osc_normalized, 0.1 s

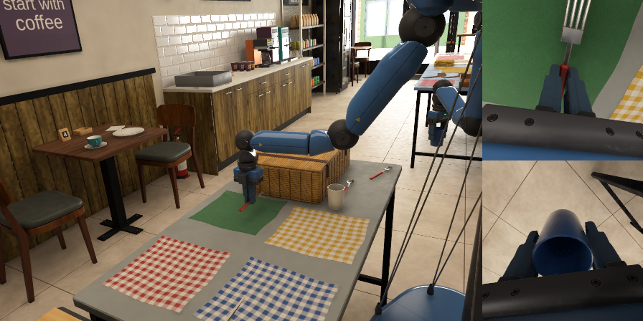R 329 -420 904, 0 0 -100, 19 98 0, 59. L 480 543 859, 0 0 -100, -91 -42 0, 11. Base. Camera -510 1225 1451, 78 -52 -34, -57 -82 -7

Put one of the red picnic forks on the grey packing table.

[0.000, 0.000, 0.000, 0.000, 0.000, 0.000, -0.20, -0.005, 0.000, -0.048, 0.000, 0.000, 0.000, 0.84, 0.000, 0.000, 0.000]
